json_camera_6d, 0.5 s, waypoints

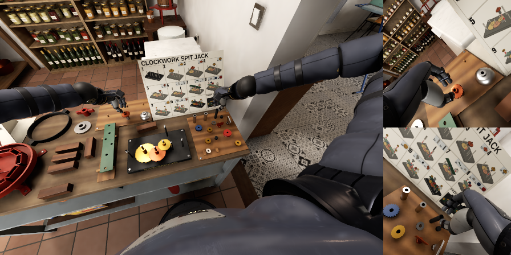R 133 -107 666, -1 55 83, -41 -77 50, 18, tips 15 30 124, 24 64 125, 6 64 125, -10 40 66, -22 39 59. L -350 -97 667, 0 55 84, 6 83 -55, 20, tips 15 -29 124, 24 -64 125, 6 -64 125, -10 -40 66, -21 -39 60. Base. Camera 1404, 0 -58 -82
{"right": {"position": [0.133, -0.107, 0.666], "rotation": [-0.914, 0.331, -0.234, -0.406, -0.765, 0.500], "gripper": 0.018, "thumb": [0.015, 0.030, 0.124], "index": [0.024, 0.064, 0.125], "middle": [0.006, 0.064, 0.125], "ring": [-0.010, 0.040, 0.066], "little": [-0.022, 0.039, 0.059]}, "left": {"position": [-0.350, -0.097, 0.667], "rotation": [0.998, -0.054, 0.034, 0.063, 0.834, -0.548], "gripper": 0.020, "thumb": [0.015, -0.029, 0.124], "index": [0.024, -0.064, 0.125], "middle": [0.006, -0.064, 0.125], "ring": [-0.010, -0.040, 0.066], "little": [-0.021, -0.039, 0.060]}, "base": [0.000, 0.000, 0.000]}

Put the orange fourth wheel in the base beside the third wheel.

{"right": {"position": [0.133, -0.107, 0.666], "rotation": [-0.914, 0.331, -0.235, -0.406, -0.766, 0.499], "gripper": 0.018, "thumb": [0.015, 0.030, 0.124], "index": [0.023, 0.063, 0.125], "middle": [0.006, 0.064, 0.125], "ring": [-0.010, 0.040, 0.066], "little": [-0.021, 0.039, 0.059]}, "left": {"position": [-0.349, -0.088, 0.679], "rotation": [0.998, -0.053, 0.036, 0.064, 0.836, -0.545], "gripper": 0.020, "thumb": [0.015, -0.029, 0.124], "index": [0.024, -0.064, 0.125], "middle": [0.006, -0.064, 0.125], "ring": [-0.010, -0.040, 0.066], "little": [-0.021, -0.039, 0.060]}, "base": [0.000, 0.000, 0.000]}
